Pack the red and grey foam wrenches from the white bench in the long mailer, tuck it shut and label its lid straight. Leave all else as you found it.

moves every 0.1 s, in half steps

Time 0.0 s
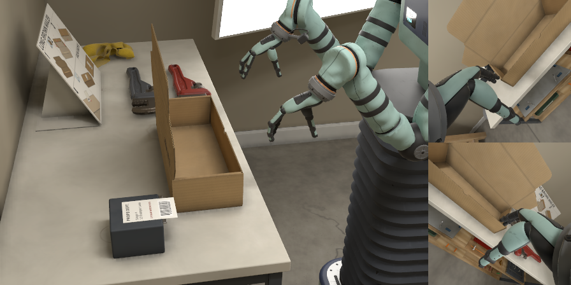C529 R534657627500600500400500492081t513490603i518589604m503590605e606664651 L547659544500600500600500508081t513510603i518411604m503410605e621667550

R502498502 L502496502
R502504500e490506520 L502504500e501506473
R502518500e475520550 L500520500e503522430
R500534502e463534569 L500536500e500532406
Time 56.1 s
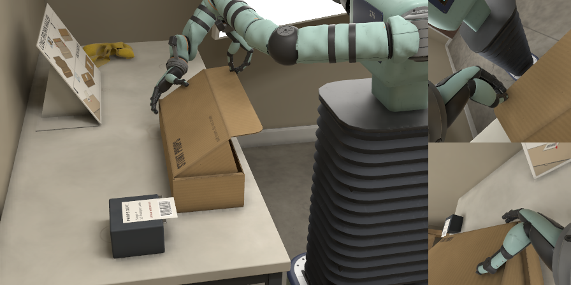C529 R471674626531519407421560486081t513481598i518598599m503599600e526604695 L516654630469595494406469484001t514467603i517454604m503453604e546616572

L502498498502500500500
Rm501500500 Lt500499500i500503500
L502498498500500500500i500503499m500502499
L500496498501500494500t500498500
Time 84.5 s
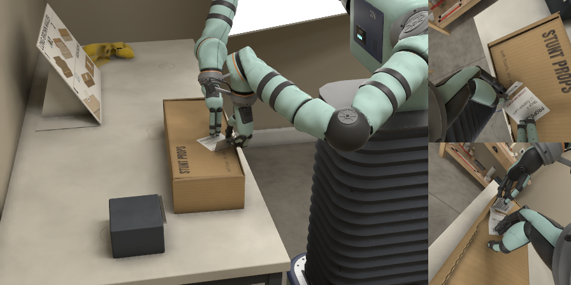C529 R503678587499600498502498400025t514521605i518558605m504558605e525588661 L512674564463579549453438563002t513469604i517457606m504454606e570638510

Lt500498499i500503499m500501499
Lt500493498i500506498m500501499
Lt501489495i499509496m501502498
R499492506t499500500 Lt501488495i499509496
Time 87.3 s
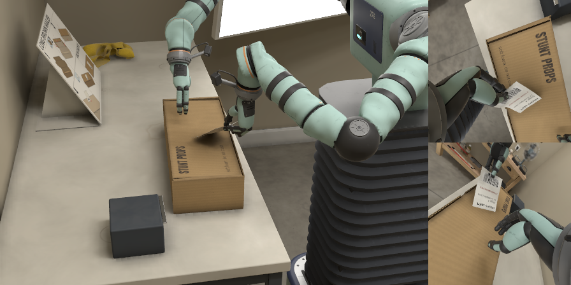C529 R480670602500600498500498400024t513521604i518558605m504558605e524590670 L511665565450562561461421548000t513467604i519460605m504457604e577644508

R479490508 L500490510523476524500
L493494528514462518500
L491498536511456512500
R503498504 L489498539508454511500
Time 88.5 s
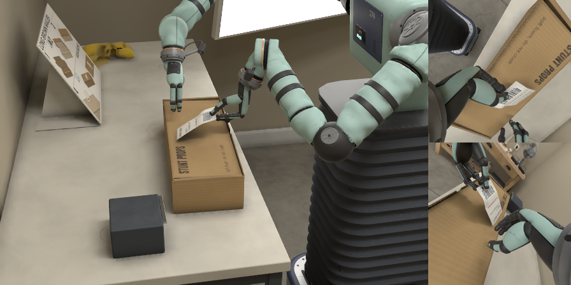C529 R477669603500600498500498400024t513521604i518558605m504558605e524591669 L502667584407537494463407498000t513467604i519460605m504457604e569658534

L499502515500484500500
hold
hold
hold
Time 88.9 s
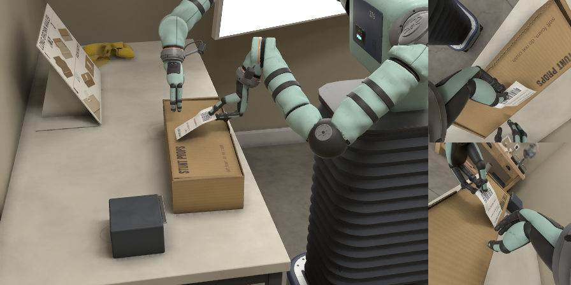C529 R478669603500600498500498400024t513521604i518558605m504558605e524591669 L502668586408537487463407495000t513467604i519460605m504457604e567658538

Lt503488496m500505497
hold
L502498498
L504496497
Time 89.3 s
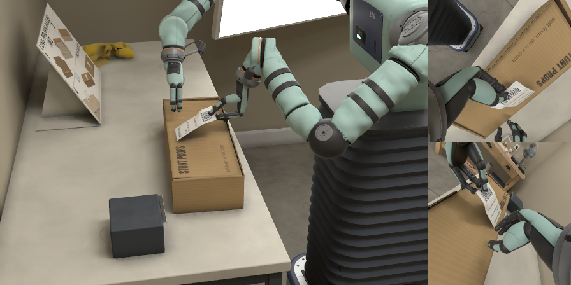C529 R477669603500600498500498400024t513521604i518558605m504558605e524592669 L502668586408537487463407495000t513467604i519460605m503458604e568658537

L504496499
hold
hold
L502502500504500491500
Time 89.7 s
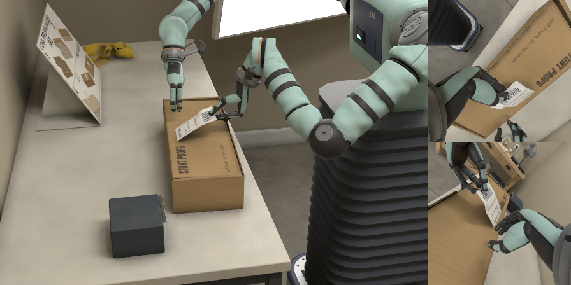C529 R478669603500600498500498400024t513521604i518558605m504558605e524591669 L502668585408537487463407495000t513467604i519460605m503458604e568658537

R504498497 L502506500507500484500
R508500478 L502508502508500480500
R512502457 L502508500508500480500
R515502440 L502510500508500480500
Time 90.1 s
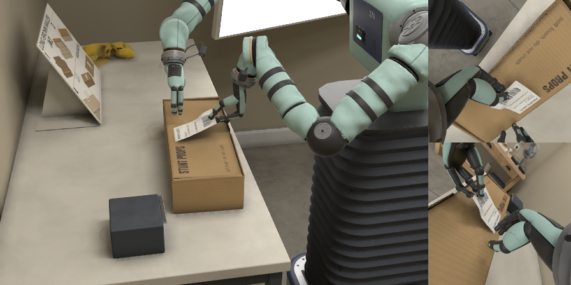C529 R479669598500600498500498400024t513521604i518558605m504558605e524592666 L502670586414550490450414490000t513467604i519460605m503458604e566657538

R516502434 L502510500508500480500
R514502438 L502508500508500480500
R514504448 L502506500507500482500
R511508465
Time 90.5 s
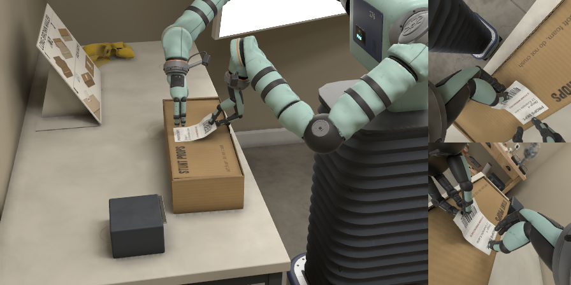C529 R481671584500600499500499400024t513521604i518558605m504558605e525596655 L502674586423563493438423485000t513467604i519460605m503458604e564655538

R508510480 L502498502
R505512493 L502498502500500500500
R504516499
R504518501
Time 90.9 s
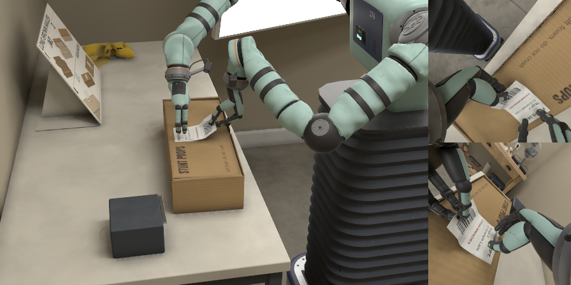C529 R482674581500600498500498400024t513521604i518558605m504558605e526599652 L502674586423564493437424485000t513467604i519460605m503458604e564655538

R502518502
R502516502
R505514503
R505512503
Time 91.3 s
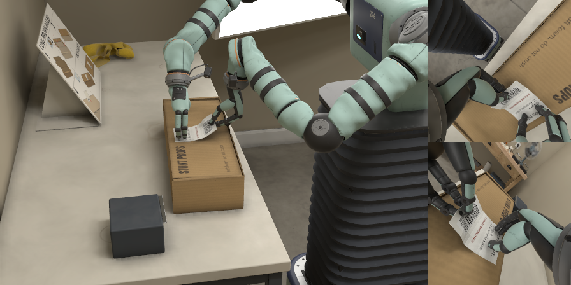C529 R482677581500600498500498400023t512522604i518558605m503558605e526602652 L502674586423564493437423485000t513467604i519460605m503458604e564655538

Rt500499500
hold
R504510501
R511510502
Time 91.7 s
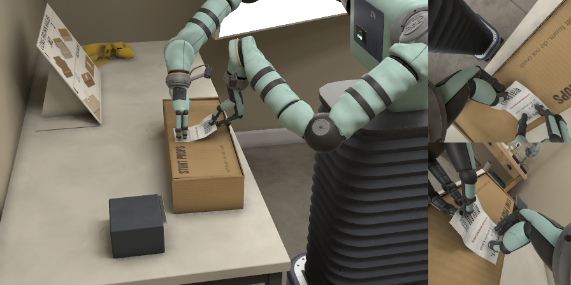C529 R482678581500600498500498400024t512521604i518558605m503557605e526602652 L502674586423564493437423485000t513468604i519460605m503458604e564655539

R515510503t501499501
R519510504m500501501
R521510504
Rt506498501
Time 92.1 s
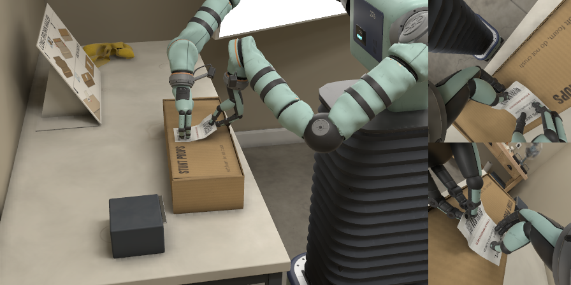C529 R484678582499600498500498400022t508523604i518558605m503557605e525599653 L502674586423564493437424485000t513468604i519460605m503458604e564655538

Rt507497501
R509510502t508497501m500502500
hold
Rt508497501m500502501
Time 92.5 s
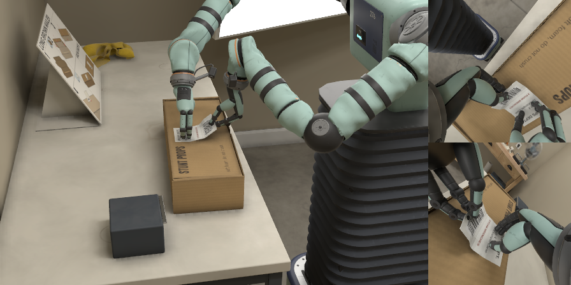C529 R485678582499600498500498400023t511522604i517558605m503557605e525599653 L502674586423564493437424485000t513468604i519460605m503458604e564655538

Rt507496501 Lt502490497i498507497m501503499
Rt507496501 Lt501497499i499502499m500501499
Lt500501500i500499500m500499500
Lt500502500
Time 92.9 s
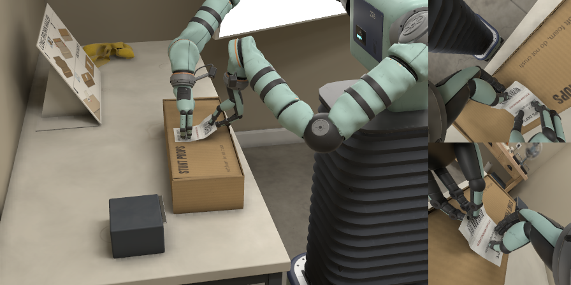C529 R485678582499600498500498400023t512522604i517558605m503558605e525599653 L502674586423564493437424485000t513468604i518459605m503457604e564655538

Lt500502500i501498501m500498500
Rt508496502m501501501 Lt500502500i500498501m500498500
Lt500505500i500493501m500494500
Rt508495501 Lt500508500i499485499m500491500
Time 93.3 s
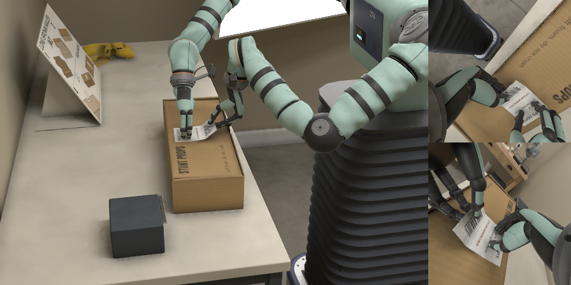C529 R485677582499600498500498400023t512522605i518558605m504558606e525599653 L502674586423564493437424485004t513471604i519456606m503454604e564655538

Rt508495501 Lt500506500i500485499m500492501
Rm500501500 Lt500502500i499483497
R507512503 Li499495499m501497501
Rt507495500m499501500 Li500503500
